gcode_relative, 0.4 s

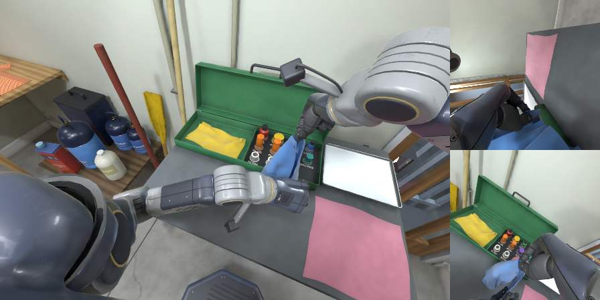R 436 -16 290, -2 15 -99, 100 8 0, 0, tips 15 45 123, 16 60 124, 6 44 65, -10 42 58, -22 41 53. L 402 -51 116, 75 -14 -65, 18 98 0, 0, tips 15 -37 125, 19 -51 126, 7 -44 70, -10 -40 62, -21 -39 56. Base. Head 22 50. Camera 105 29 588, 59 24 -77, 38 -93 0

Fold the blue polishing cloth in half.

T2 G91 G1 X2.9 Y4.1 Z-0.8
T2 M100 (thumb) 0.1 -3.3 -0.8
T2 M100 (index) 0.0 1.4 -0.9
T2 M100 (middle) 0.0 -0.1 -2.8
T2 M100 (ring) 0.1 0.0 -2.5
T2 M100 (little) -0.5 0.2 -1.4
